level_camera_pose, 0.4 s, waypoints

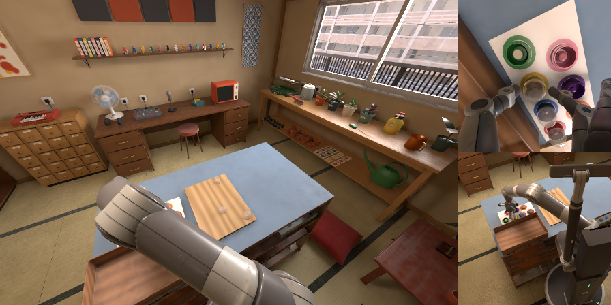R -440 790 430, 0 100 2, 1 -2 100, 54, tips 0 -39 176, 30 123 158, 0 38 178, -30 124 158. Base. Camera 854, 0 61 79, 100 0 0
R390698357500600502501498600054t500500500i500500500m500500500r500500500 B500500500

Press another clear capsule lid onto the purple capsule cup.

R393691358500600502501498600054i500501499m500501500r500501499
